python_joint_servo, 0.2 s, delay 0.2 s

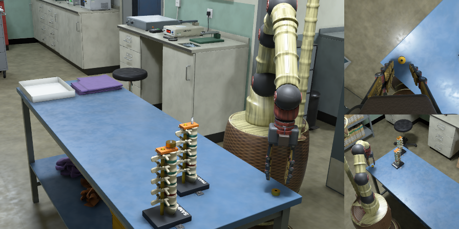R joints -69 10 33 89 0 48 4, 234 518 73, 0 -1 -100, 90 -43 0, 49. Torso joints 110. Base. Camera 923 1625 749, -25 -90 -35, -96 26 2
arm.servo_j([-1.197, 0.170, 0.571, 1.561, -0.003, 0.845, 0.078])
arm.gripper.move(0.049)
torso.move(0.110)
base.move(0.000, 0.000, 0.000)

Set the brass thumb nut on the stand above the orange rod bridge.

arm.servo_j([-1.195, 0.232, 0.595, 1.532, -0.003, 0.787, 0.076])
